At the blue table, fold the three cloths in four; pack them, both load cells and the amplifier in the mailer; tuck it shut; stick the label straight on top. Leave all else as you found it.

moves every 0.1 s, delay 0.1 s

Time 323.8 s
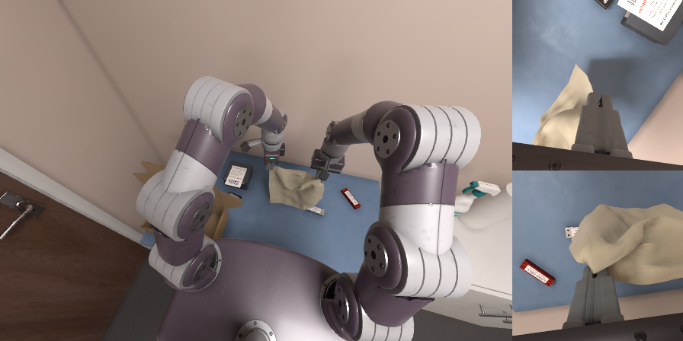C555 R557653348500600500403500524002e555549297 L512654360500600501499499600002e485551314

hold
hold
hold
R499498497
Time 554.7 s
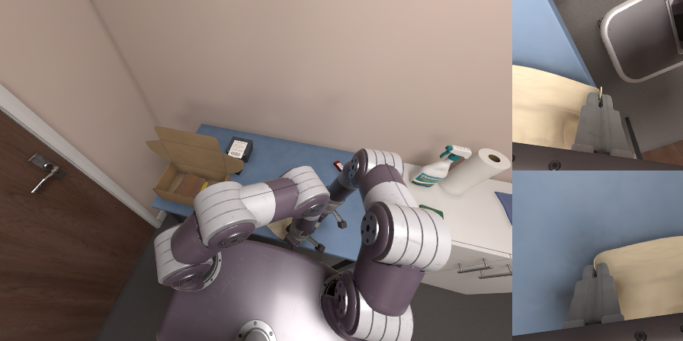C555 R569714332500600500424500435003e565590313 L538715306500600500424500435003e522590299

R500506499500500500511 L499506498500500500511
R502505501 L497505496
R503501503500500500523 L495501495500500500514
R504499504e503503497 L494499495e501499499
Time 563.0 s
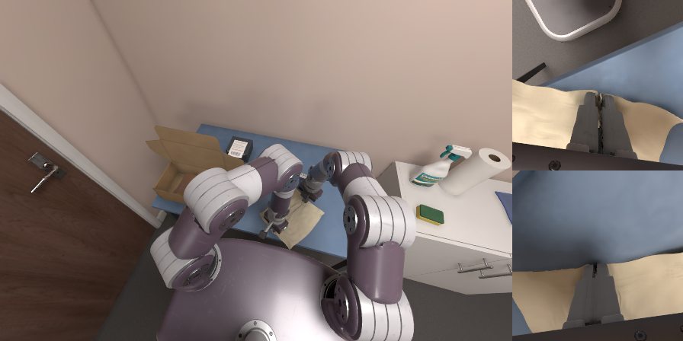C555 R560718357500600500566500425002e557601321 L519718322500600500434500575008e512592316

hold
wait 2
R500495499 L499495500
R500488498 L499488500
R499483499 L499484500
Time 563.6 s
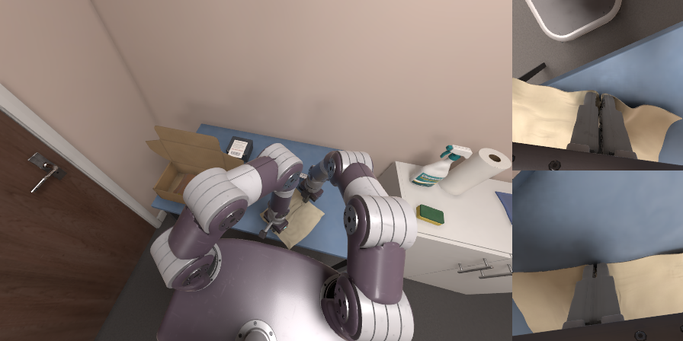C555 R560716357500600501566501425002e557601321 L518717321500600500434500575007e512591315

R498482499 L498482500
R498482500 L497482500
R498483500 L498484500
R499489501 L499490500
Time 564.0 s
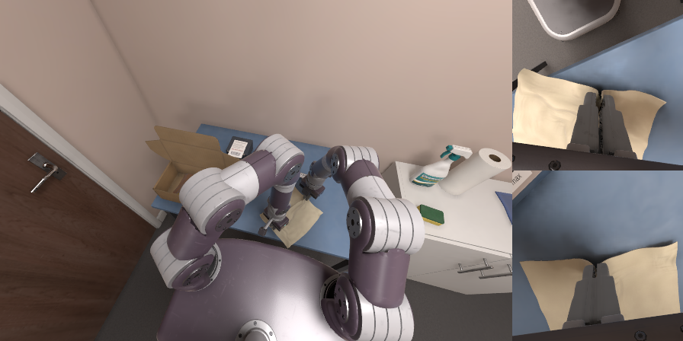C555 R559710357500600501566501425002e557594319 L518711322500600500434500575007e511584315

hold
hold
hold
hold
hold
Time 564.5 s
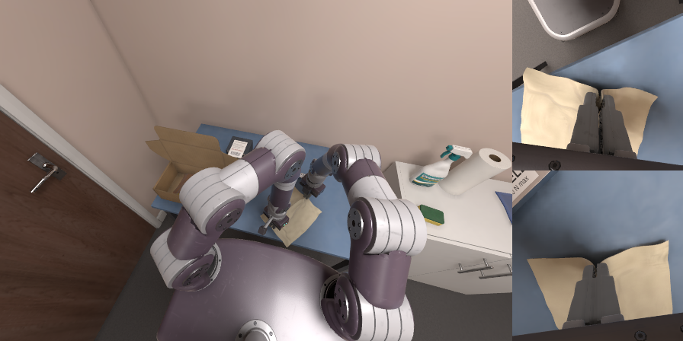C555 R559708357500600500566500425002e557592319 L518708322500600500434500575007e511582315

R496486503 L496486503
R493473507 L492472508
R491466509 L490466510
R490468509 L489468510
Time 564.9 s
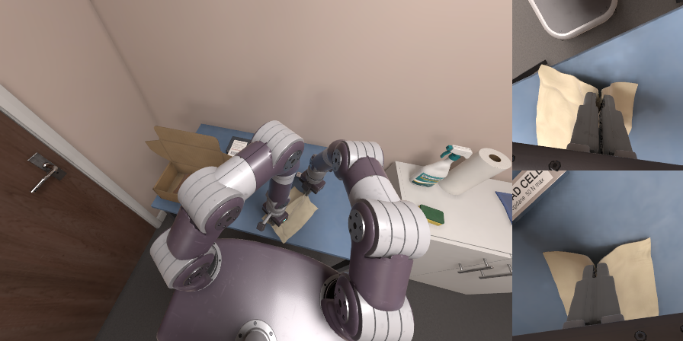C555 R557701359500600501566501425002e555589318 L516701324500600500434500575007e509576317

R487472514501500500500 L487472514
R484477518503500500500 L483477518
R482479520505500500500 L481480520
R481479521505500501500 L480479522
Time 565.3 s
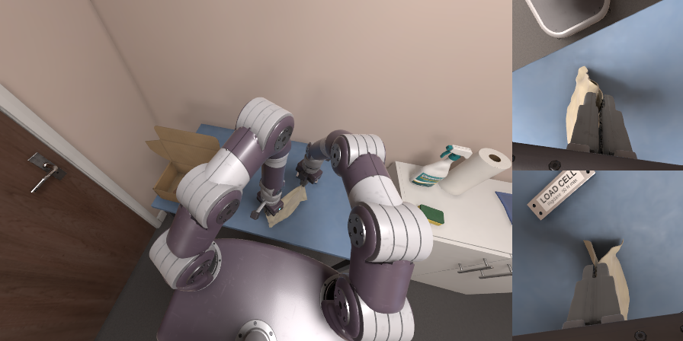C555 R552690366500600503566502425002e552582316 L510690331500600500434500575007e503565320

R480483523506500502500 L479483523
R478489524508500504500 L477490524
R477495526509500505500 L477496526
R476498528510500506500 L477499527
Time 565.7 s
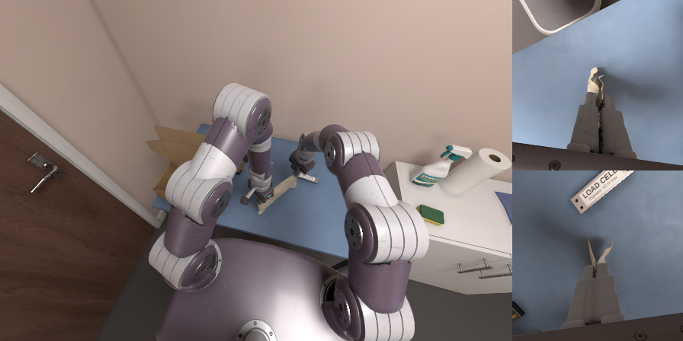C555 R543684376497599513565512425002e549580317 L502685340500600500434501575007e493560324

R476500528510500507500 L476500528
R476499527510500507500 L476499527
R484499518507500505500 L483499517
R493499507 L493499507
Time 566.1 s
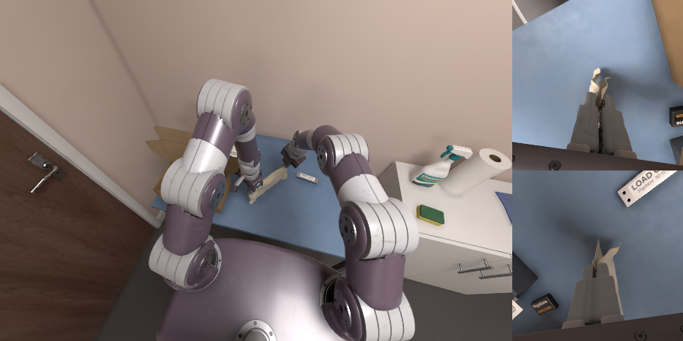C555 R535684386489596524564525427002e546584318 L493685350501600499434501575007e485561329

L499499500
R501499498 L501499498501500501500
Le502500506
L500500499
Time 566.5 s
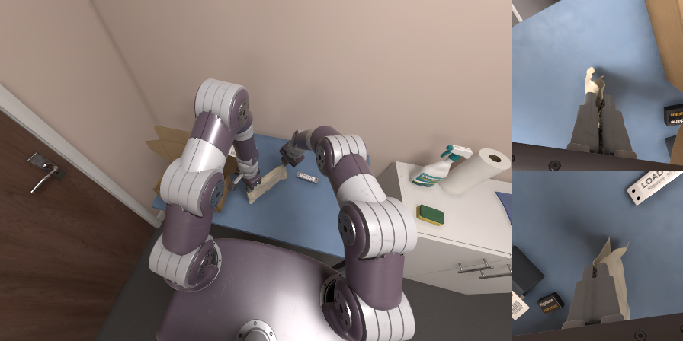C555 R533684388487596527563529428002e546585319 L492684352500600500434500575007e483561330

hold
hold
hold
hold
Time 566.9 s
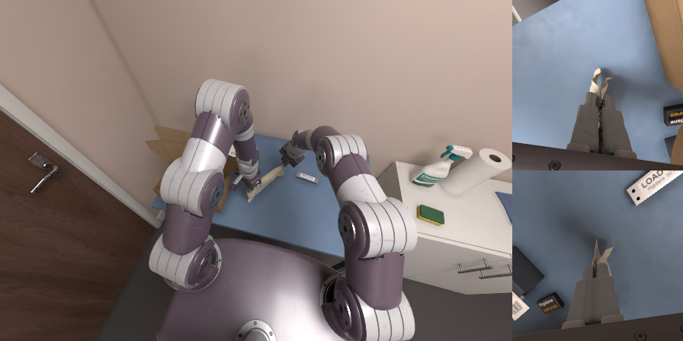C555 R533684388487596526563528428002e546585319 L492685352500600500434500575007e484561330

hold
hold
R497506502502500501500 L497506503
R495513505502500502500 L495513506
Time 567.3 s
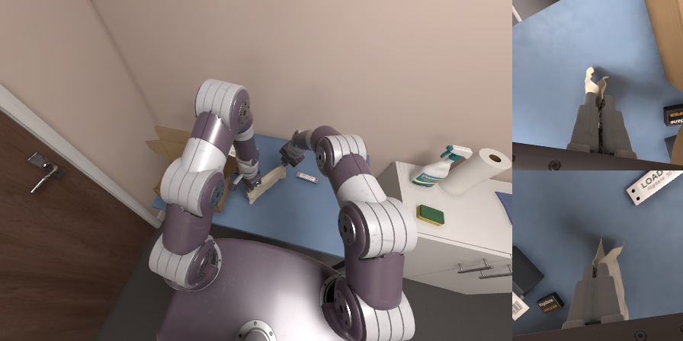C555 R533684388487596526563529428002e546585319 L492685352500600500434500575007e483561330

R495516505502500502500 L496517504
R498515502502500502500 L499516501502500501500
R503514495502500503500 L503514495503500502500
R508513490502499503500 L508513490504500503500
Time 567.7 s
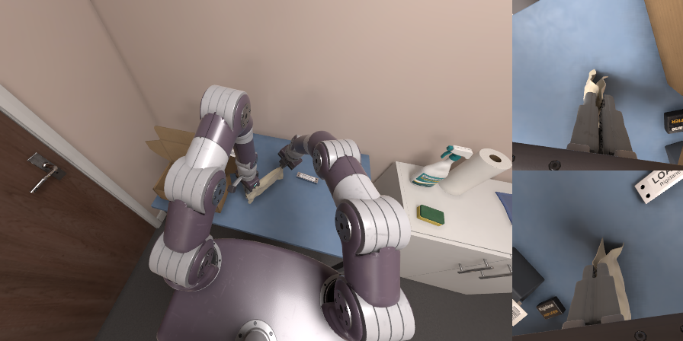C555 R531691389484594529562532429002e546591320 L490692354499600501434498575007e484567333

R510512488501499503500 L510513487504500503500
R510512488501500503500 L511513487504500503500
R509512488 L510512488504500503500
R510512487500500501500 L509512487504500503500
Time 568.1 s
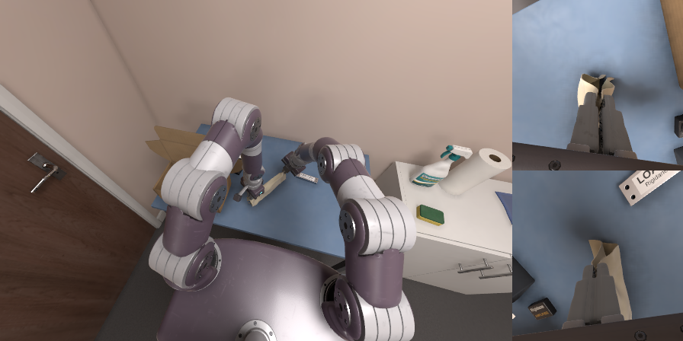C555 R534696386480593530562536430002e549593319 L494697350495600506435492575007e489572331

R510512487 L509512486504499503500
R510512487 L509512486504499503500
R510512487 L510512486504500504500
R510511487 L510511486504500504500
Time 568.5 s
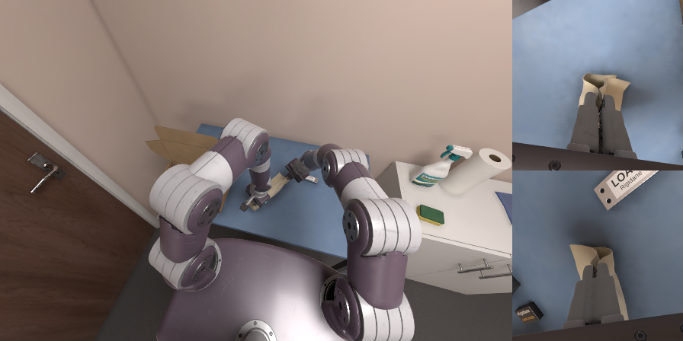C555 R539702381479593530561536430002e551596318 L498703345489599512435484574007e493579322

R510511487 L510511486505500503500
R511510487 L510510486505500503500
R511510486 L510510487505500504500
R510509486 L511509487505500504500
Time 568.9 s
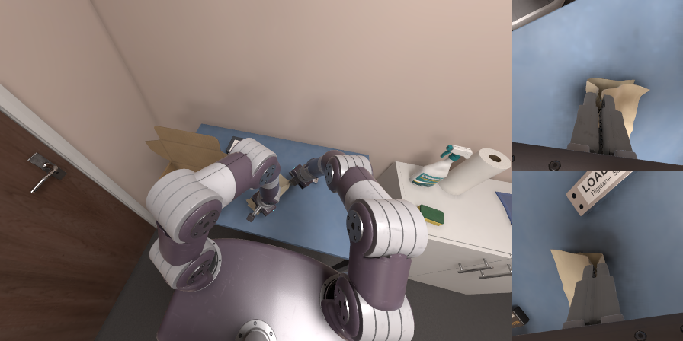C555 R544707376479593530561536430002e554599315 L503708340484597519436475573007e497585313

R511510486 L511510486505500504500
R511509486 L510509486505500504500
R511509486 L511508486504500504500
R511508485500500499500 L512507486504500503500
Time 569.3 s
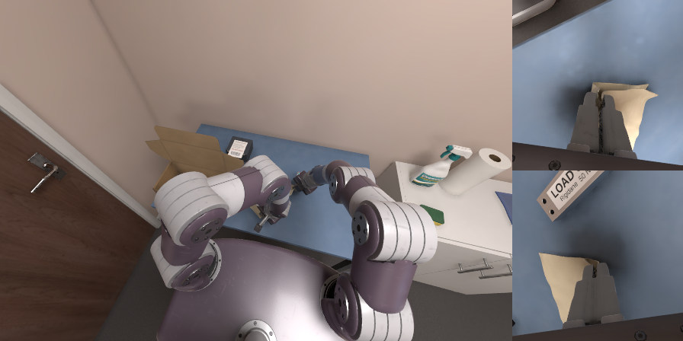C555 R548711370479593530561536430002e557603310 L507712335477594526438465570007e502591306

R512507485 L512507485503500503500
R511506486 L510507485503501502500
R506503491 L506504491502501501500
L502501496501500500500
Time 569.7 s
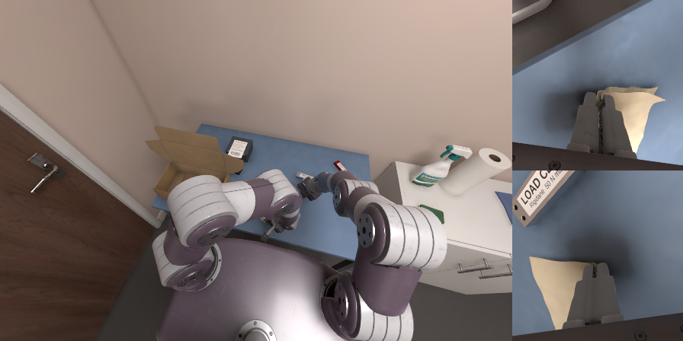C555 R553714365480593530562536430002e559607303 L511715329473591531440459569007e508596301

hold
R499499500
hold
R500499499500500500512 L499499499500500500507
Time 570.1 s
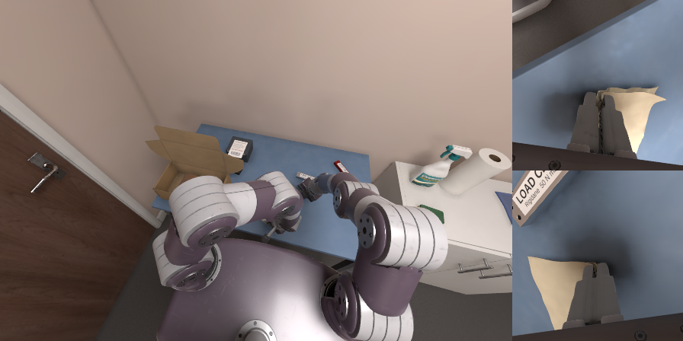C555 R553715364480593530562536430002e559608302 L512715329473591531440459569007e509597300

R500499499499500499500e499501500 L500500499
R501500498498500498512 L501500498500500500512
R502499497497500497500 L502500497499500499500
R503498496497500496504 L503498496499500499504
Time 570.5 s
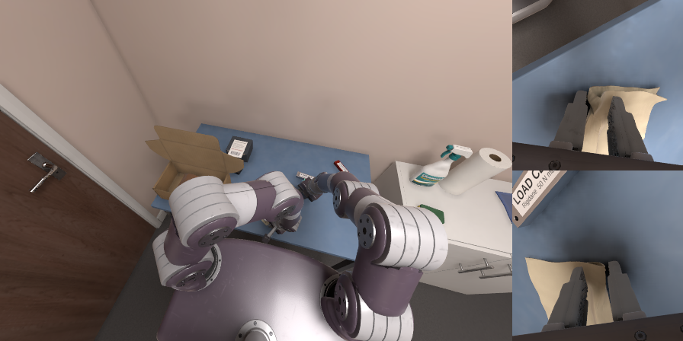C555 R554714364482594528562533429026e559608303 L512715328473591531440459569026e509596300

R504495494496500496500 L504495494498500498500
R505490492496500497504 L505491492497500497504
R505483491495500496500 L506483492494500495500
R505477491494501495500 L505477492491501493500
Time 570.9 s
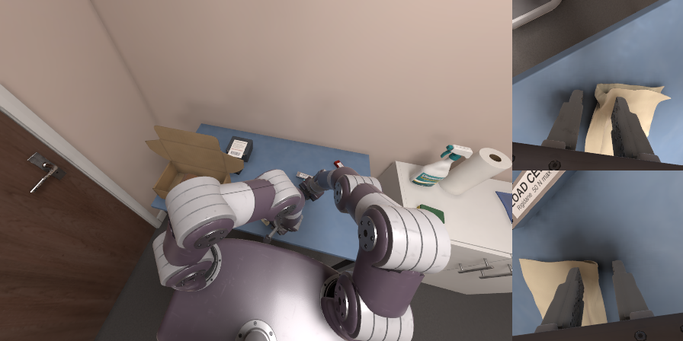C555 R556712361486596523564526427034e558604304 L514712326476593527439464570034e509594299

R503479493494506495500 L502479498491505493500
R499485494494512497500 L498485504492511496500
R497490494495515499500 L495490508494515498500
R497491494495516500503 L495491509495517499503
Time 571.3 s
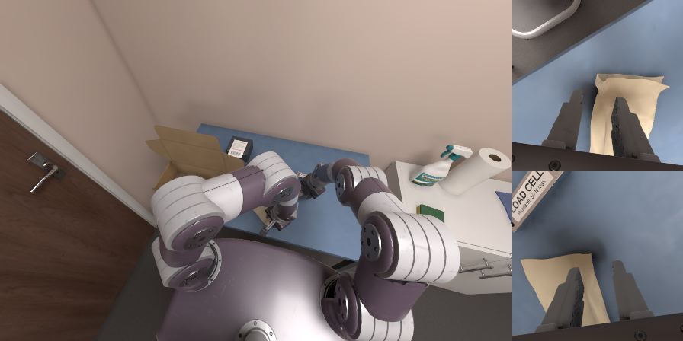C555 R557704359494598516556517419034e557595305 L515705326486597518444478580034e506583303

R497491494495517500500 L495491509495517499500
R496491494496517500500 L495490508495516499500
R496491494496517499500 L494490508495516498500
R496491494495516499500 L494491508495516498500
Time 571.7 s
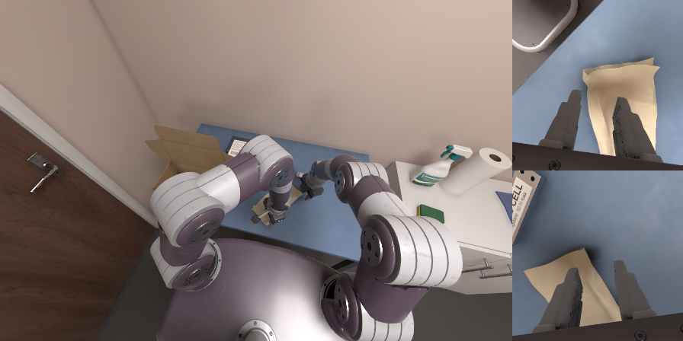C555 R555701357497599511535512407037e555592305 L513701330492599513465485593037e503578309

R496491494495516500500 L494491508495516499500
R496491493496517500503 L495491509495516499500
R496491494496516500500 L496491508495516499503
R496492494496515500500 L496491507495515498500
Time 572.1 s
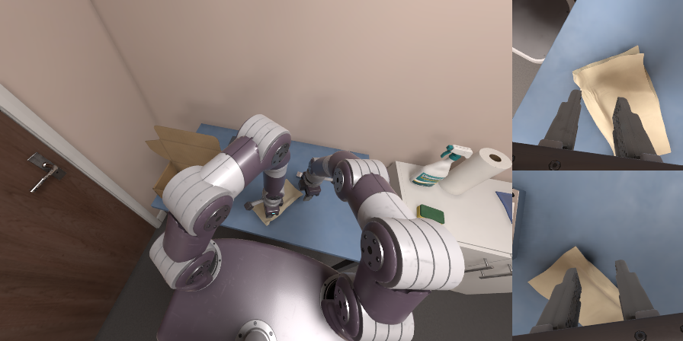C555 R554697354499600505511505401040e554589305 L511698334497600506487493599038e503573317

R498494495497511500500 L497493506497511499500
R499497497 L498496503
L500498501500502500500
R499499499500500500500
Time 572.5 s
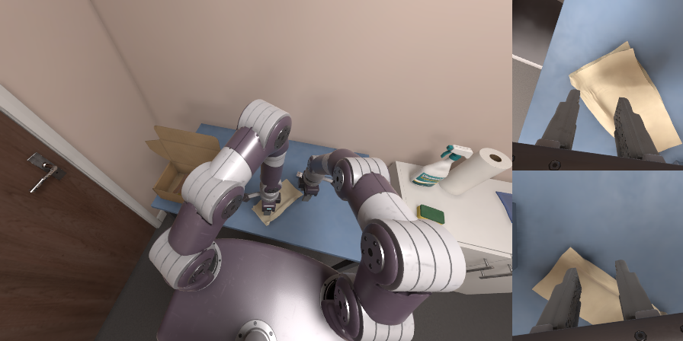C555 R553696353500600502499502400040e553587304 L510696335499600502500498600040e503569324

Le495502495
Le492503491
R500499499 Le489504487
hold
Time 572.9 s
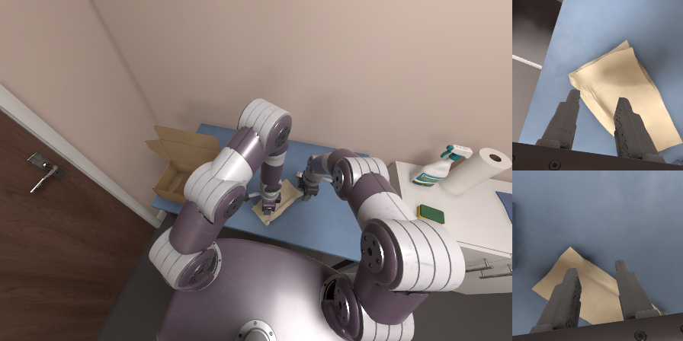C555 R553696353499600502499502400040e553587305 L510695336498600502501498600040e504569325

R498497497500504500500 L498498498499503499500
R495496495499510501500 L497495505498510498500
R493495494499515502500 L498495513497515498500
R492496493500516503500 L500497517497517497500
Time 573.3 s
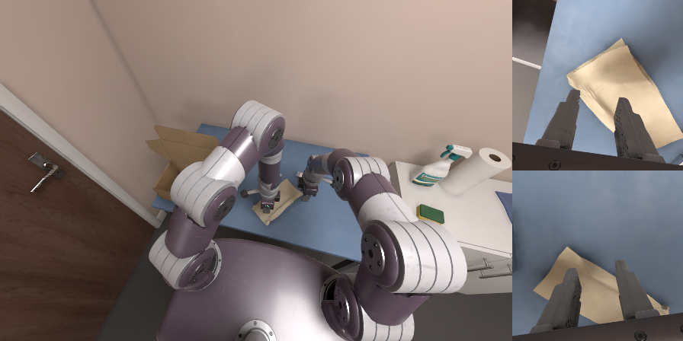C555 R552695352499600502492501400040e553586305 L510694337500600501506499600040e500569324

R491496491502517504500 L501497518498517497500
R490496490502517504500 L501497518499517497500
R490496490502516504500 L502497518499517497500
R490497491502516504500 L502497519498518496500
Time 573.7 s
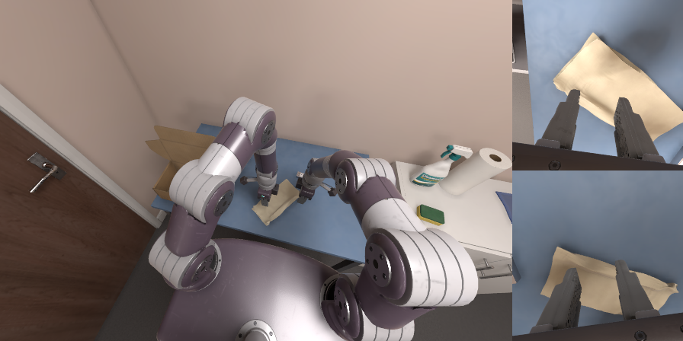C555 R548693349494600504465502406040e552584301 L510693346505600497533502594040e496570327

R490497492502517504503 L501497519498517496503
R491496492502517504500 L501498519499517497500
R491496492502516504500 L501497519499517497500
R491496492502516504500 L501497518499517497500
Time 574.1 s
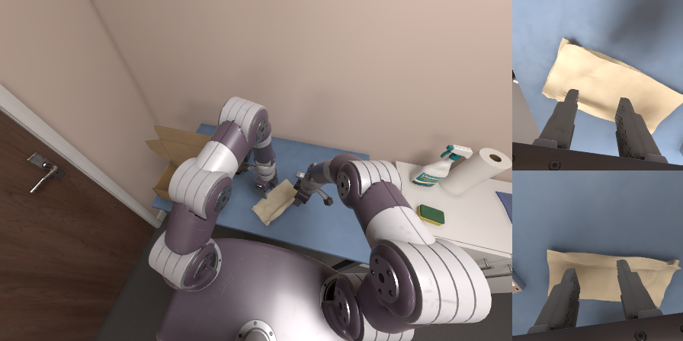C555 R545692345490599510444502417043e551581298 L511693354508599492556502583043e493572331

R491497491502516504500 L502497518499517496500
R491497491502516504500 L501498518498517496500
R493497493502513503500 L501498515499513497500
R496498497501507502500
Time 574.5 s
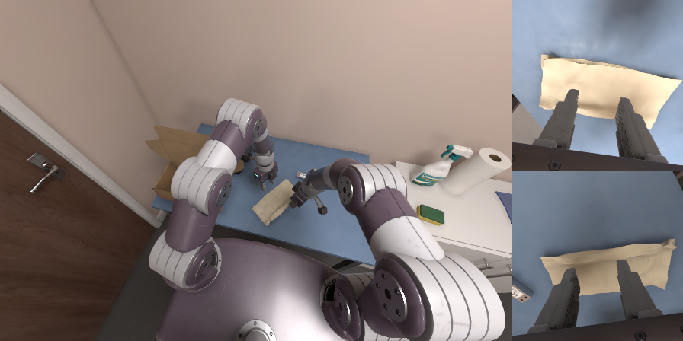C555 R541691342487598515426501432043e550578294 L512692362511599487574501567043e490576335

L500499501
R500499499 L500499499500500500500
hold
hold
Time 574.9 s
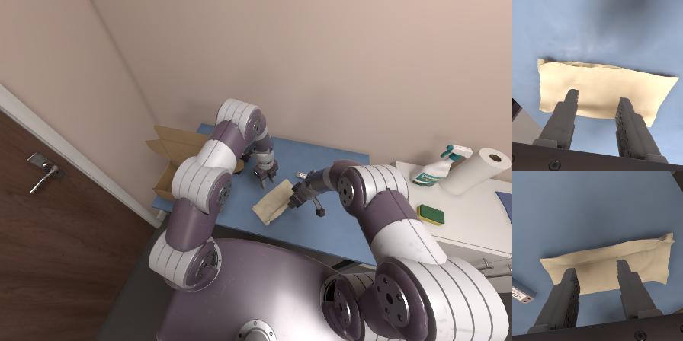C555 R540691342487598516424500435043e550578293 L512692363511598487576500565043e490576336

R496508502 L502508499499499499500
R492517504501499501500 L505518499498499498500
R490522506502499502500e496518512 L507523499497499498500e502514507
R489522506502499502500e496518513 L507522499498499498500e503511507
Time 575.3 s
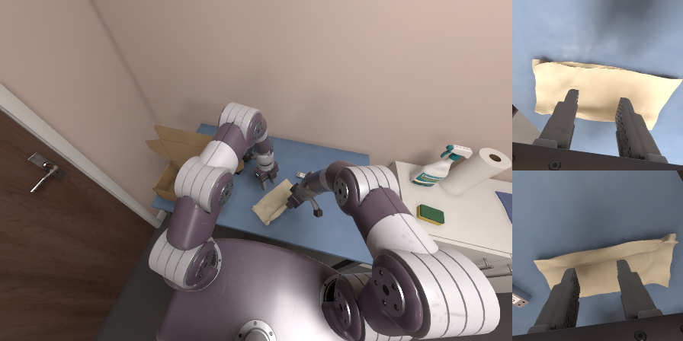C555 R538696343486598517424500435043e550581295 L513697363513598485576500566043e490580338

R489522506502499502500 L507521499498500497500
R490522505503499502500 L507522498497499497500
R490521506 L507521498497499497500
R491519505502499501500e496519507 L506520499498499498500e501514503
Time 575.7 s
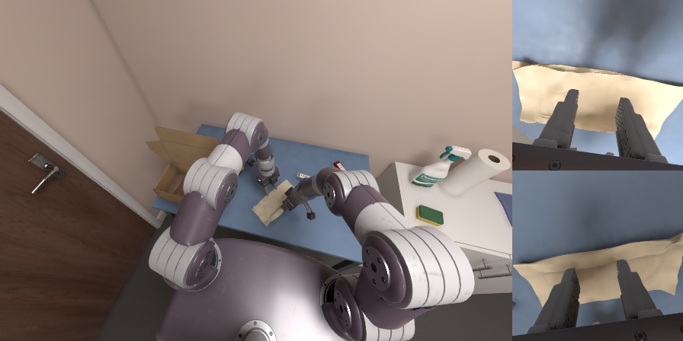C555 R534707346483597519425500434043e548591298 L516707362516597481575501566043e492590341

R494512503502499501500e498512506 L504513499
hold
hold
hold
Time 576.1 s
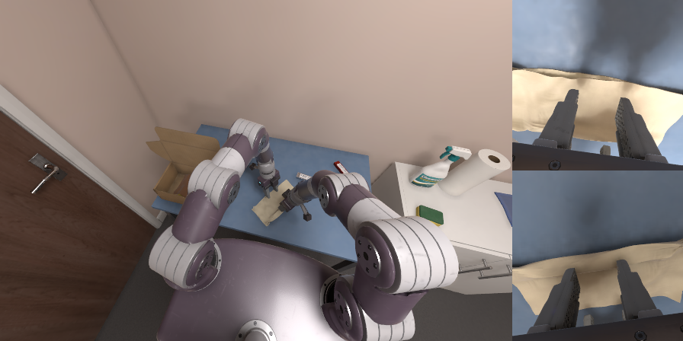C555 R532711347482596521426500433043e547596300 L518712362518596479574501567043e493596343

hold
hold
R499506501 L501506498
R499513501 L502512496
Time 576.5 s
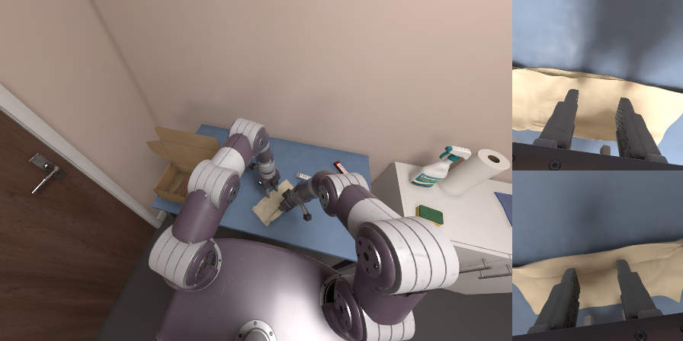C555 R532711347482596521426500433043e547596300 L518712362518596480574500567043e493596343

R499514500 L501514496
R500511499 L500511498
R500508499500500500497 L500508498
R500506499 L500506498
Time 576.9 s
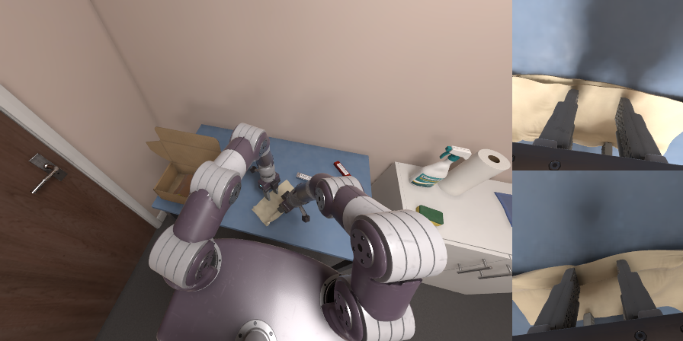C555 R532717348482596520426500433041e546601301 L518718361518596479574500567043e494601343

R500503499 L500503499
L500502499500500500497
hold
L500502499500500499490
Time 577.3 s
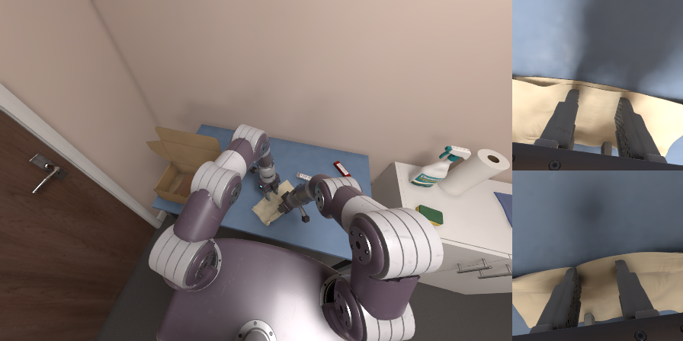C555 R532718349482596521426500433040e547603302 L519719362518596480574500567041e494602344

hold
L499502499500500500509
hold
hold
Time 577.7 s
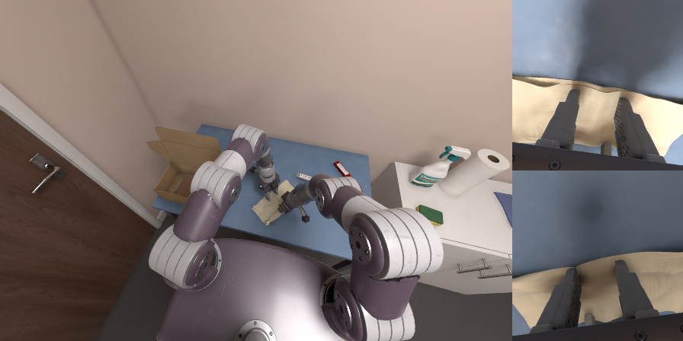C555 R532718348482596521426500433040e547603302 L518719362518596480574500567041e494602344

hold
R500501499500500500494 L500502498499500500492
hold
R500502499 L500503499500500500500
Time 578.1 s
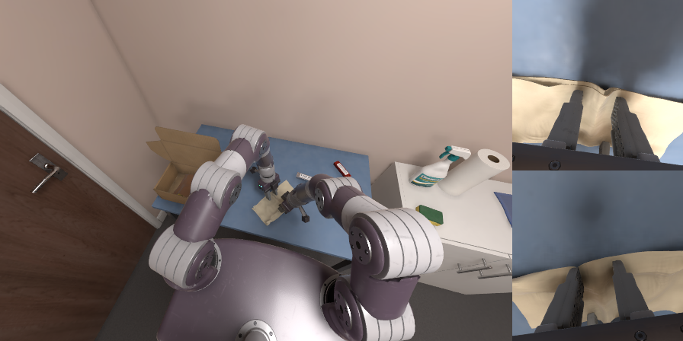C555 R532718348482596521426500433035e547603302 L519718362518596479574501567034e494602344

hold
R500502499500500500493 L500503499500500500495
hold
R500501499500500500494 L499502498500500500493
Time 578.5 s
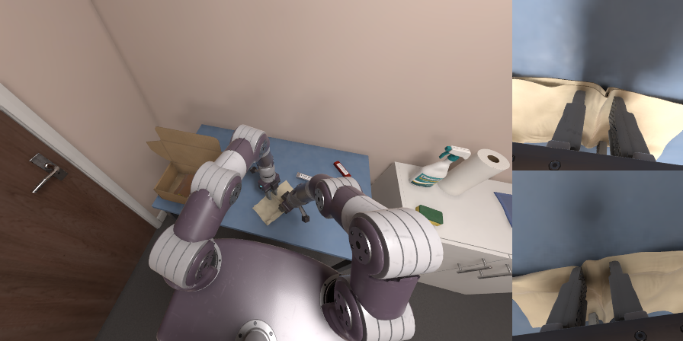C555 R532718349481596521426500433028e547603303 L519719362518596480575500567029e494602344

hold
R500502499 L500503498
R500502499500500500493 L500503498500500500494
hold
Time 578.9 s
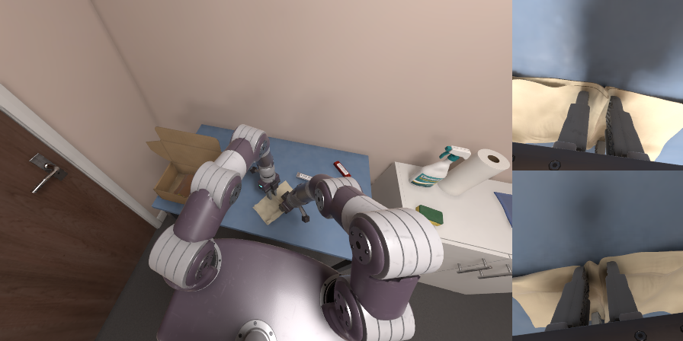C555 R532718349481596521426500433016e547603302 L519719362518596480575500567017e494602344

R500501499 L499502499
R500501499500500500496 L499502499499500500495
hold
hold
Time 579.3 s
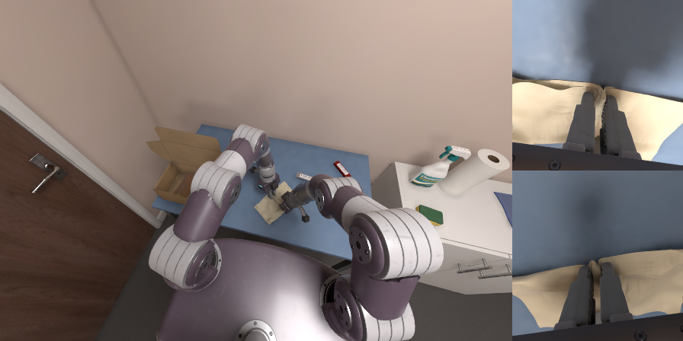C555 R532718349481596521426500433012e547603302 L518718362518596479575500567012e494602344

R500502499500500500496 L500503498500500500497
L500503498500500500497
R500501499500500500495 L499502498500500500495
R500501499500500500495 L499502498500500500495
